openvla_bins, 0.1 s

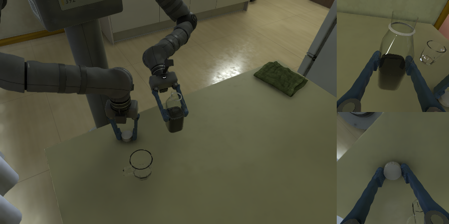R -153 84 847, -2 68 73, 100 2 1, 39. L 25 8 813, 32 88 -34, -94 24 -25, 56. Camera 703, 2 -68 -73

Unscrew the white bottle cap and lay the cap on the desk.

128 128 128 128 128 128 128 128 128 128 128 128 128 107
